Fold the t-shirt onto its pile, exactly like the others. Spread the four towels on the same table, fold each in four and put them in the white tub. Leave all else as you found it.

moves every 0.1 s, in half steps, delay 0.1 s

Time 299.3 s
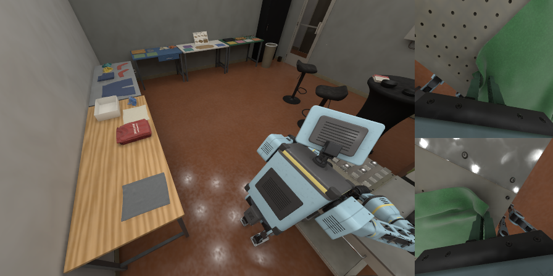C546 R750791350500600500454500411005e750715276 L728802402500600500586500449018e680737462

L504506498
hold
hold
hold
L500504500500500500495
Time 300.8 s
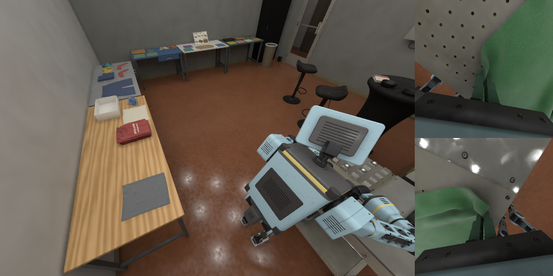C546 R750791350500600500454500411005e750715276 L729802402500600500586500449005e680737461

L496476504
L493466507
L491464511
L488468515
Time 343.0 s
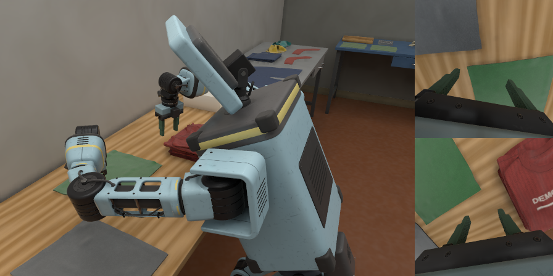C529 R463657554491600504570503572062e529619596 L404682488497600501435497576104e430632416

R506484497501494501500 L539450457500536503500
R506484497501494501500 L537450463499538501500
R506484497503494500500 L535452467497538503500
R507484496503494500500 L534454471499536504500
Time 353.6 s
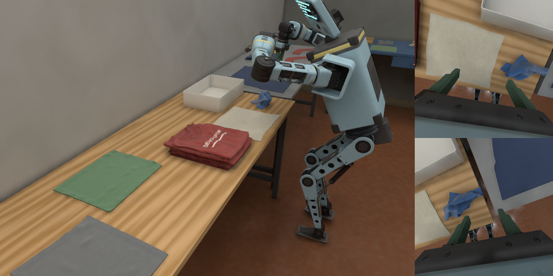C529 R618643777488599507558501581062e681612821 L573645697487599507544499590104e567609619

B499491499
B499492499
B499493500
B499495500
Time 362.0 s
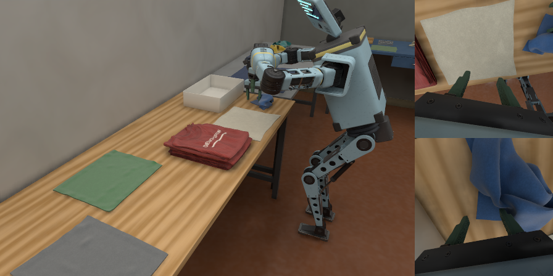C529 R579699750507600496588492453068e642638790 L571657678500600500578500563060e575618603

R501512499494500489500
R501512499496500490500
R500508500496500493500
hold
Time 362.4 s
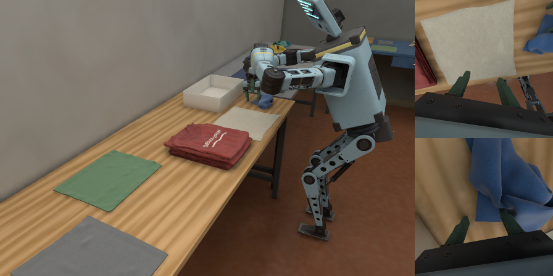C529 R579701749515598492587482453068e640639787 L571657678500600500578500563060e575618603

R500502500
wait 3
R500502500
R500504500
hold
R503504500
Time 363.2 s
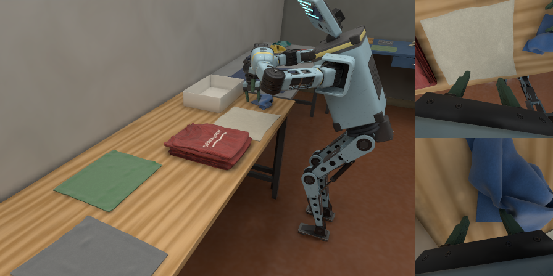C529 R579701749516598491587482453068e640639786 L571657678500600500578500563060e576618603

R503506500
hold
hold
R504504499500500497484
R511504494499500496500
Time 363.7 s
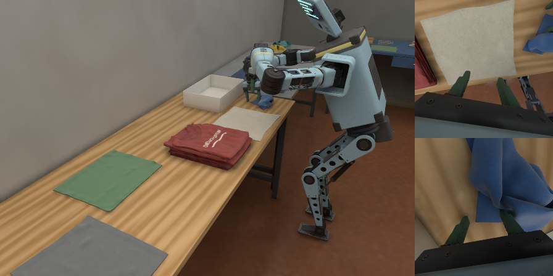C529 R579701749515599491587483453068e640640786 L571657678500600500578500563060e576618603

R514504494497500494500
R508502497
hold
hold
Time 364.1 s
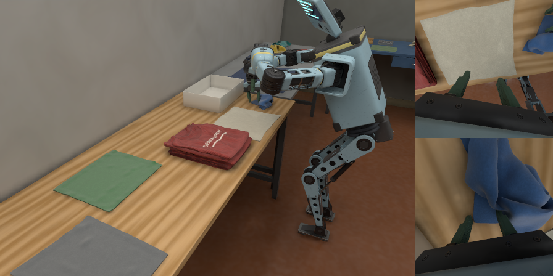C529 R580701749517598491586481453052e640640787 L571657678500600500578500563060e576618603

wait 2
R506502497499500496490
R511502494494500492490
R511502494494500492493
hold
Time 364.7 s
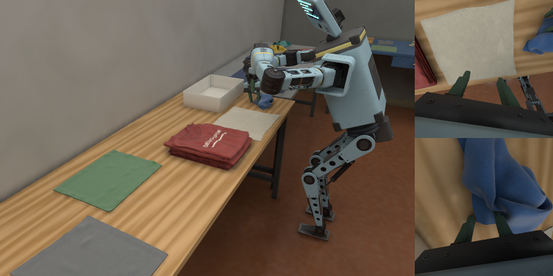C529 R582702748520597489586477454037e640640786 L571657678500600500578500563060e576618603

hold
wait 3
R504502499499500496490
R508502494496500493490
R508500494497500494497
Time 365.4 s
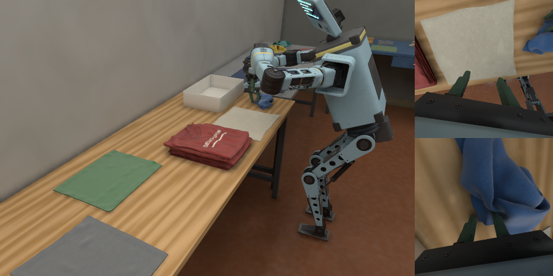C529 R582702748522597488585475454027e640641786 L571657678500600500578500563060e576618603

hold
R501502499499500499500
hold
hold
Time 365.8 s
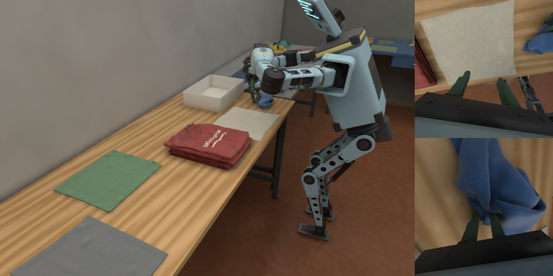C529 R583702747525596487584472455024e640641786 L571657678500600500578500563060e576618603

hold
hold
R503502497499500499490
R507502496497500494500
R507500496497500494497
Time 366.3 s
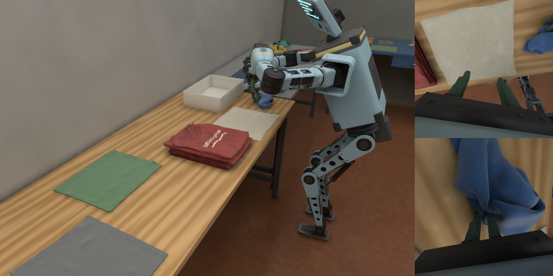C529 R584702747526596486584471455015e640641786 L571657678500600500578500563060e576618603

hold
hold
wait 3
R503502500500500500493
R506504497500500500493
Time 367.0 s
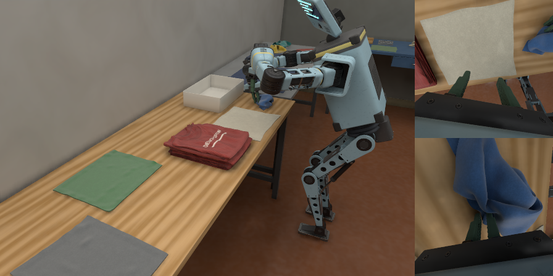C529 R585702746528595485584469455013e640641785 L571657678500600500578500563060e576618603

R506504497500500500495
hold
R501506499
R501504499
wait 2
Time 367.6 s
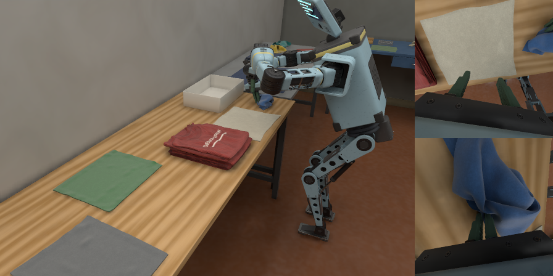C529 R585701746528595485584469455007e640641786 L571657678500600500578500563060e575618603

R497496500
R496490501501500501500
R493484504504500504500
R492478506504500504500
R489474506504500504500
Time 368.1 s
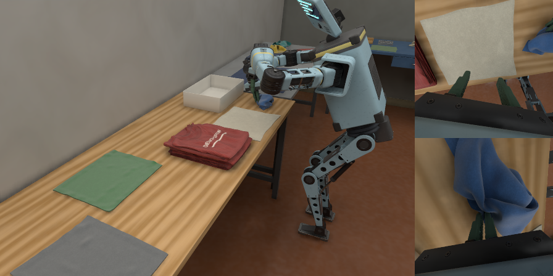C529 R585699746526596486584470455006e640640786 L571657678500600500578500563060e575618603

R487474507504500507500
R487474510503500508500
R486474514503500508500
R486476517504500507500
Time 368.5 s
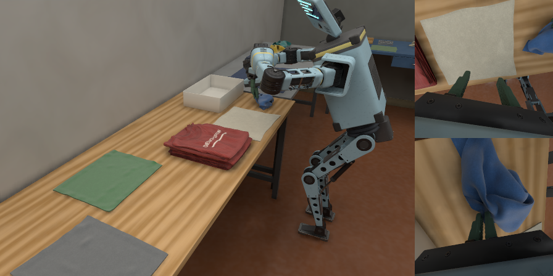C529 R582694748521597489585476454006e640636787 L571657678500600500578500563060e576618603

R486478520504500507500
R487480521504500507500
R489482520504500507500
R490486516503500506500
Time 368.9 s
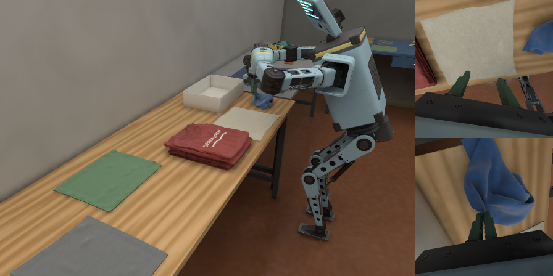C529 R579689752516598492586482453006e640633789 L571657678500600500578500563060e576618603

R492492511501500504500
hold
R499498501
hold
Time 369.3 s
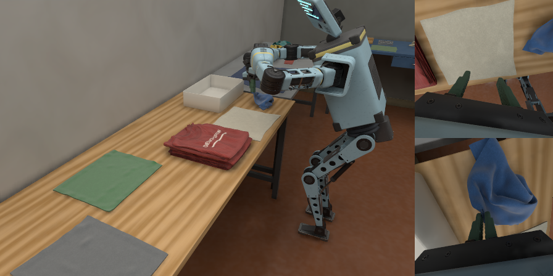C529 R578687755513599494587486453006e641632790 L571657678500600500578500563060e576618603

hold
hold
R501492507501502501500
R501482513501504504500
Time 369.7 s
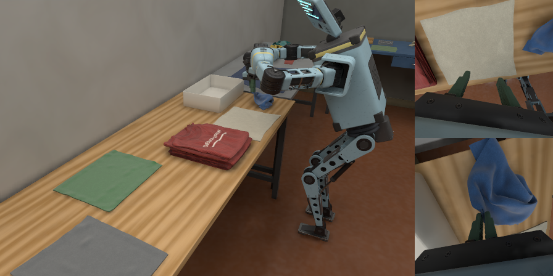C529 R578686755513599494587486452006e641631790 L571657678500600500578500563060e576618603

R504474518501504504500
R506470523503506506500
R504466527503506506500
R506464528504506504500
